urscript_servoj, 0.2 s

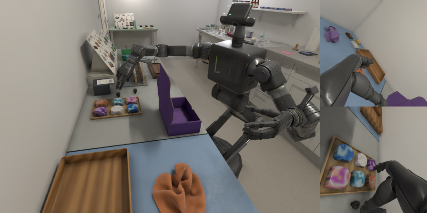R joints 88 48 -70 84 68 -62 -14, 648 -273 128, 29 -29 -91, 73 68 1, 96, tips 15 -12 123, 24 105 124, 6 106 125, -10 40 66, -21 39 59. L joints -3 44 47 120 85 -53 68, 440 419 247, 60 -79 -6, -80 -61 3, 96, tips 15 12 123, 21 -106 124, 4 -106 125, -13 -107 122, -28 -104 102. Torso joints 232. Base. Camera 941 676 590, -43 -72 -54, -87 50 1
servoj([1.5318, 0.8363, -1.2253, 1.4734, 1.1861, -1.0789, -0.2491]) # right
rq_move(0) # right
set_thumb([0.015, -0.012, 0.123]) # right
set_index([0.024, 0.105, 0.124]) # right
set_middle([0.006, 0.106, 0.125]) # right
set_ring([-0.010, 0.040, 0.066]) # right
set_little([-0.021, 0.039, 0.059]) # right
servoj([-0.0530, 0.7749, 0.8123, 2.1030, 1.4795, -0.9178, 1.1905]) # left
rq_move(0) # left
set_thumb([0.015, 0.012, 0.123]) # left
set_index([0.021, -0.106, 0.124]) # left
set_middle([0.004, -0.106, 0.125]) # left
set_ring([-0.013, -0.107, 0.122]) # left
set_little([-0.028, -0.104, 0.102]) # left
set_torso([0.232])
set_base([0.000, 0.000, 0.0000])

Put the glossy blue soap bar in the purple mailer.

servoj([1.5320, 0.8357, -1.2259, 1.4717, 1.1855, -1.0786, -0.2493]) # right
set_middle([0.005, 0.106, 0.125]) # right
set_little([-0.021, 0.038, 0.060]) # right
servoj([-0.0524, 0.7753, 0.8108, 2.1027, 1.4782, -0.9169, 1.1916]) # left
set_base([-0.022, -0.050, 0.1167])
